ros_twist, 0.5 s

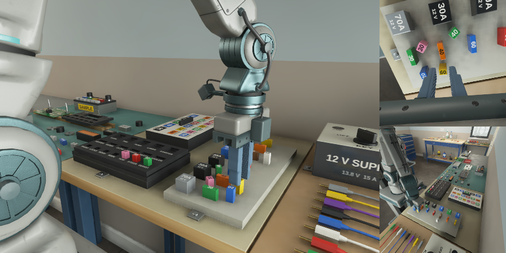R 395 -126 53, 0 0 -100, 99 -12 0, 22. Base. Camera -12 -294 275, 79 54 -29, 57 -82 0

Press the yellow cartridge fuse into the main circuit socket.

twist: {linear: {x: 0.001, y: 0.000, z: -0.014}, angular: {x: 0.00, y: 0.00, z: 0.00}}
gripper: {position: 0.022}
cmd_vel: {linear: {x: 0.000, y: 0.000}, angular: {z: 0.000}}
